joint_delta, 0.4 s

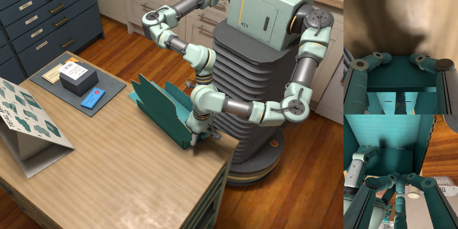R joints 82 12 -86 103 -134 89 98, 475 93 87, 18 33 -93, -84 54 3, 0, tips 0 -8 147, 4 3 143, -8 4 146. L joints 73 25 -75 87 -139 112 49, 539 98 32, 0 -11 -99, 90 43 -5, 40, tips 0 28 147, 25 -14 147, -23 -14 147. Torso joints 316. Base. Camera 1103 551 1031, -44 -46 -77, -71 70 -1

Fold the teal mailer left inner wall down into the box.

R489497489487494496498501t500506497i496494500m512496494 L498496499489500496495499t500500500i500500500m501502499 B500500500
